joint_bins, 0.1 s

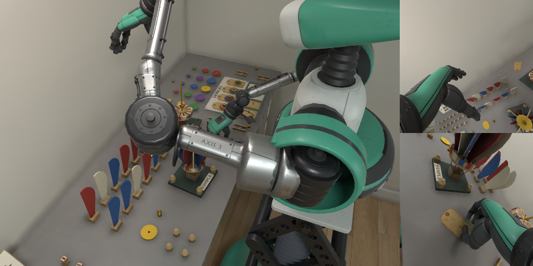R joints -5 63 -30 105 70 -31 -29, 353 -263 25, 0 1 -100, 70 71 1, 8, tips 18 30 107, 18 63 108, 7 44 74, -10 41 66, -21 39 59. L joints 98 14 -61 87 59 -107 61, 499 -15 542, 0 0 -100, -100 0 0, 96, tips 15 12 123, 21 -106 124, 4 -106 125, -13 -107 122, -28 -104 102. Torso joints 373. Base. Camera 43 660 975, 29 -68 -68, -92 -39 0

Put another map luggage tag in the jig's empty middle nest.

128 127 127 126 129 129 126 20 128 128 128 128 128 128 128 128 128 128 128 128 128 128 128 128 128 128 128 128 128 128 255 128 128 128 128 128 128 128 128 128 128 128 128 128 128 128 128 128 128 128
